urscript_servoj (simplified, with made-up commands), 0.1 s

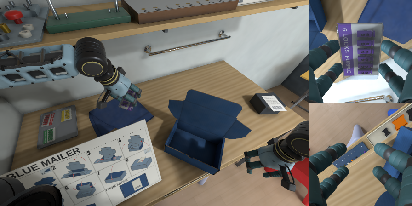R joints 103 79 -123 127 80 -73 -41, 360 -301 976, 0 0 -100, 1 100 0, 35, tips 19 -25 131, 19 25 131, -19 26 131, -19 -25 131. L joints 108 67 -101 128 84 -72 -40, 452 198 1120, 35 -14 -92, 22 97 -6, 50, tips 19 33 131, 19 -33 131, -19 -32 131, -19 33 131. Torso joints 799. Base. Camera 128 19 1496, 64 15 -75, 24 -97 0
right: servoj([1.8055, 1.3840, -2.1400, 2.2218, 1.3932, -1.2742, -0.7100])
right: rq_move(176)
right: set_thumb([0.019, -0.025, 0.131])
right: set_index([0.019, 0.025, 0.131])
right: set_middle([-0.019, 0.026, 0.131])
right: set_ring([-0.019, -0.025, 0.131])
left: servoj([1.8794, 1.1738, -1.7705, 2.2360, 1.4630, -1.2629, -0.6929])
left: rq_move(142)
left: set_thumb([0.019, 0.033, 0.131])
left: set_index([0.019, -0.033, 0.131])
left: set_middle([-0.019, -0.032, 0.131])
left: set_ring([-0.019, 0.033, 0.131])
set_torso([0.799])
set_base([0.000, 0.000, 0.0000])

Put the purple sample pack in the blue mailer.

right: servoj([1.8064, 1.3882, -2.1400, 2.2243, 1.3927, -1.2744, -0.7116])
right: rq_move(177)
right: set_ring([-0.019, -0.026, 0.131])
left: servoj([1.9226, 0.7733, -1.7181, 1.9534, 1.6629, -1.4222, -0.6209])
left: rq_move(175)
left: set_thumb([0.019, 0.022, 0.129])
left: set_index([0.019, -0.016, 0.127])
left: set_middle([-0.019, -0.014, 0.127])
left: set_ring([-0.019, 0.016, 0.128])
set_base([0.000, 0.000, 0.0001])
